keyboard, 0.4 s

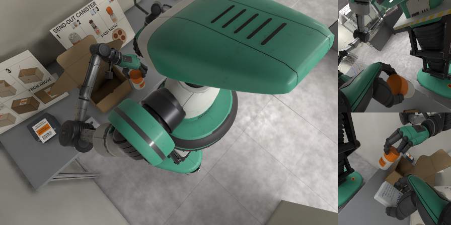R -107 787 623, -1 100 0, -69 -1 -73, 49, tips 15 12 124, 21 76 125, 4 76 126, -13 76 122, -28 75 109. L -148 751 451, 1 100 0, -98 1 -19, 54, tips 16 -13 124, 23 -82 126, 7 -83 125, -10 -43 56, -22 -42 51. Base. Camera 1846, 2 94 33, 100 -2 0

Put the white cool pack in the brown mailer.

R> x15 L> x15 B 0 8 0.0
